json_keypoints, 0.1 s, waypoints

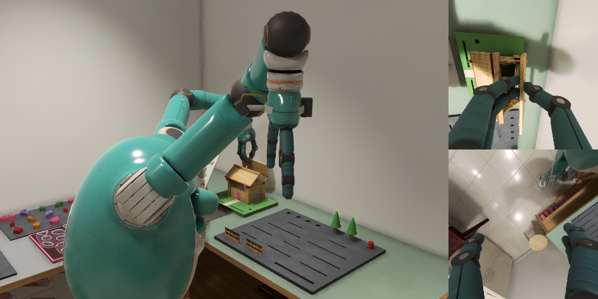R 307 -437 525, 0 0 -100, 0 100 0, 126, tips 0 -75 146, 12 74 147, -12 74 147. L 327 736 181, 13 11 -99, 77 62 17, 0, tips 0 7 146, 12 -10 146, -12 -10 147. Base. Camera 200 -1184 789, 1 96 -28, 100 -1 0
{"right": {"points": [306.2, -436.9, 645.0, 306.5, -509.8, 524.9, 306.6, -363.7, 525.1], "thumb": [0.0, -74.9, 145.6], "index": [11.5, 73.6, 146.7], "middle": [-11.5, 73.6, 146.7]}, "left": {"points": [311.8, 722.0, 299.7, 334.9, 741.9, 183.2, 319.5, 729.5, 179.7], "thumb": [0.0, 7.1, 145.6], "index": [11.5, -10.4, 146.3], "middle": [-11.5, -9.7, 146.9]}, "base": [0.0, 0.0, 0.000]}

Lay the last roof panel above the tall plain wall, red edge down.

{"right": {"points": [307.3, -435.8, 645.1, 307.3, -508.9, 525.1, 307.4, -362.8, 525.1]}, "left": {"points": [310.4, 720.9, 299.1, 333.7, 741.0, 182.7, 318.2, 728.8, 179.2], "thumb": [0.0, -5.9, 139.8], "index": [11.5, -1.5, 142.8], "middle": [-11.5, 2.3, 141.8]}, "base": [-0.2, -0.1, 0.000]}
